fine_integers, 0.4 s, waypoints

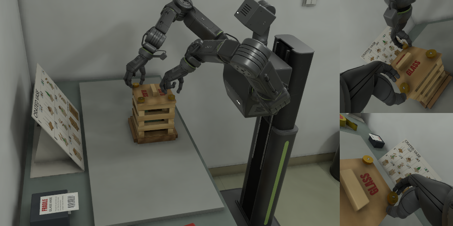R 526 -105 1055, 0 0 -100, 95 31 0, 36, tips 13 15 104, 20 64 106, 5 63 105, -8 34 55, -18 33 49. L 405 21 1079, 0 0 -100, -98 22 0, 36, tips 13 -15 104, 20 -63 105, 5 -63 106, -9 -33 55, -18 -33 50. Base. Camera 770 1274 1788, -24 -82 -53, -97 25 5
52585,-10475,105512,-18398,-25459,51,3610,1317,1482,10408,1970,6373,10576,526,6331,10532,-801,3373,5495,-1769,3251,4949,40463,2127,107915,19656,-24488,-53,3602,1264,-1482,10413,2015,-6349,10483,533,-6338,10565,-872,-3345,5533,-1780,-3284,4966,0,0,0

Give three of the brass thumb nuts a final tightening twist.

52593,-10540,107694,-16744,-26559,50,3631,1302,1496,10408,2018,6379,10575,504,6367,10515,-803,3376,5500,-1747,3256,4960,40454,2094,107917,19658,-24490,-60,3637,1273,-1490,10415,2013,-6355,10480,531,-6331,10569,-879,-3345,5522,-1731,-3287,4959,-9,-11,0
